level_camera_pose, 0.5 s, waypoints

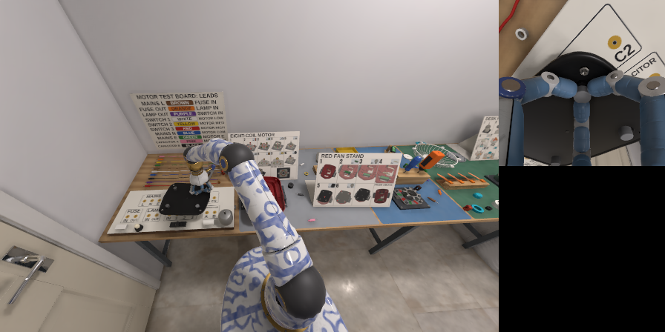R -249 721 533, -2 100 -1, 30 0 -95, 14, tips 0 -14 132, 14 7 133, -13 7 133. Base. Head -15 45. Camera 1611, 0 71 71, 100 0 0
R438680383498600499530500405014t500500500i500500500m500500500 B500500500 E500500

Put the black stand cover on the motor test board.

R438683383497600499530500404000t500512491i481490485m518490485 E501500
